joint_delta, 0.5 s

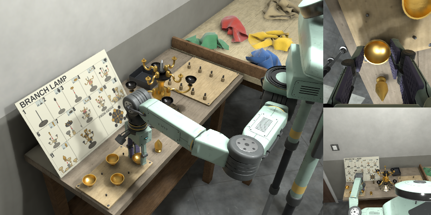R joints -78 98 87 106 81 90 -82, 670 200 38, 1 0 -100, 80 -60 0, 42. Torso joints 611. Base. Camera 405 1016 981, 17 -75 -64, -97 -24 2

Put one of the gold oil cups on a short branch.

R520548431483435554591490 B500500500
